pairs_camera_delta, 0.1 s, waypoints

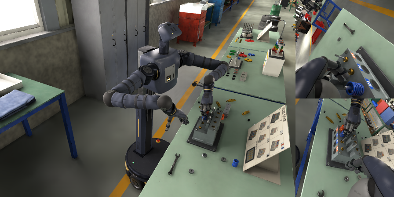R 150 147 1167, -2 85 53, 79 -31 53, 96, tips 15 -12 123, 21 106 124, 4 106 125, -13 107 122, -28 104 102. L 394 93 1442, 19 89 42, 46 -46 76, 40, tips 15 -19 125, 23 -74 126, 6 -75 126, -10 -41 65, -22 -39 59. Base. Camera 1823, 3 -85 -53

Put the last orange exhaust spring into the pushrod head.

R: position x=+0 y=+0 z=+0 thumb thumb_x=+0 thumb_y=+0 thumb_z=+0 | L: position x=+15 y=-57 z=-24 rotation rx=+0.2 ry=+0.0 rz=-0.3 grip=+1 thumb thumb_x=+0 thumb_y=+0 thumb_z=+0 index index_x=+0 index_y=+0 index_z=+0 middle middle_x=+0 middle_y=-1 middle_z=+0 ring ring_x=+0 ring_y=+1 ring_z=+1 little little_x=+1 little_y=+0 little_z=-1 | base forward=+0 left=+0 turn_left=+0.0
